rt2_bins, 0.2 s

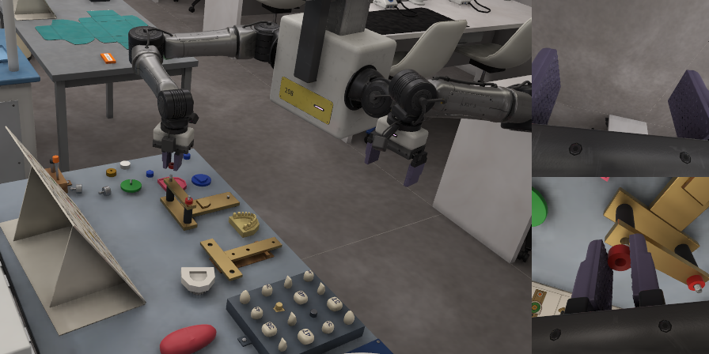R 498 -71 125, 0 0 -100, -57 82 0, 18. L 333 474 346, 0 0 -100, 0 -100 0, 94. Base. Camera 1318 1039 948, -63 -58 -52, -73 67 13

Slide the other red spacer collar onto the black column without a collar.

0 134 133 128 128 128 128 255 128 128 128 128 128 128 0 128 128 128
